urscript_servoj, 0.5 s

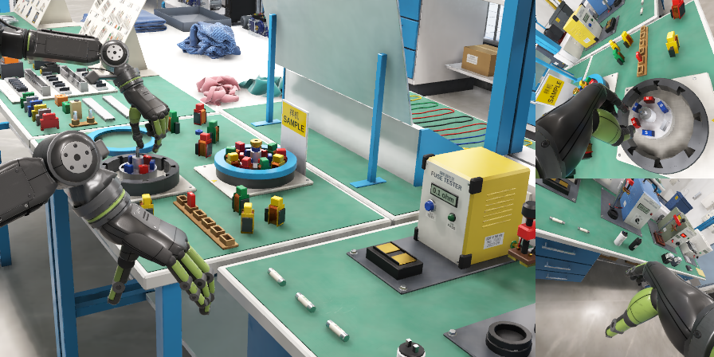R joints 96 97 -80 128 -105 74 -138, 381 -400 193, 1 0 -100, 99 -16 1, 96, tips 15 -12 123, 21 106 124, 4 106 125, -13 107 122, -28 104 102. L joints 56 93 -64 95 118 -55 -49, 405 466 88, 0 1 -100, -75 66 1, 15, tips 15 -26 124, 15 -68 125, 7 -43 73, -10 -40 65, -22 -39 59. Torso joints 380. Base. Camera 335 -1310 733, 18 91 -38, 98 -18 3
servoj([1.6725, 1.6847, -1.3968, 2.2354, -1.8345, 1.2978, -2.4035]) # right
rq_move(0) # right
set_thumb([0.015, -0.012, 0.123]) # right
set_index([0.021, 0.106, 0.124]) # right
set_middle([0.004, 0.106, 0.125]) # right
set_ring([-0.013, 0.107, 0.122]) # right
set_little([-0.028, 0.104, 0.102]) # right
servoj([0.9849, 1.6243, -1.1223, 1.6636, 2.0537, -0.9576, -0.8605]) # left
rq_move(215) # left
set_thumb([0.015, -0.026, 0.124]) # left
set_index([0.015, -0.068, 0.125]) # left
set_middle([0.007, -0.043, 0.073]) # left
set_ring([-0.010, -0.040, 0.065]) # left
set_little([-0.022, -0.039, 0.059]) # left
set_torso([0.380])
set_base([0.000, 0.000, 0.0000])

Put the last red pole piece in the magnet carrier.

servoj([1.6718, 1.6854, -1.3975, 2.2358, -1.8352, 1.2965, -2.4034]) # right
servoj([1.1103, 1.4085, -1.1158, 1.6916, 1.9380, -1.0996, -0.8107]) # left
rq_move(214) # left
set_thumb([0.015, -0.025, 0.124]) # left
set_middle([0.006, -0.043, 0.074]) # left
set_ring([-0.010, -0.040, 0.066]) # left
set_little([-0.021, -0.039, 0.059]) # left
